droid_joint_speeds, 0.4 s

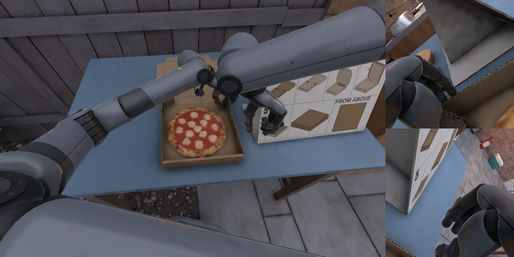R joints 118 47 -109 122 114 -94 155, 420 -112 946, -30 0 -95, 21 -97 -7, 26, tips 17 25 124, 25 68 125, 6 68 125, -13 40 66. L joints 44 33 -44 94 68 -55 -19, 607 -19 844, 6 -16 -98, -37 91 -17, 36, tips 16 -21 123, 26 -73 125, 6 -73 125, -13 -41 67. Torso joints 601. Base. Head 12 56. Camera 119 14 1344, 55 11 -83, 20 -98 0

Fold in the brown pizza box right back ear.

[0.00, 0.00, 0.00, 0.00, 0.00, 0.00, 0.00, 0.73, 0.000, 0.000, 0.000, 0.000, 0.000, 0.000, 0.000, 0.000, 0.000, 0.000, 0.000, 0.000, 0.01, 0.00, -0.01, 0.01, -0.03, -0.01, 0.03, 0.68, 0.000, 0.000, 0.000, -0.002, 0.015, 0.000, 0.000, 0.013, 0.000, 0.000, 0.000, 0.000, 0.000, 0.000, 0.000, 0.000, 0.00, 0.00]
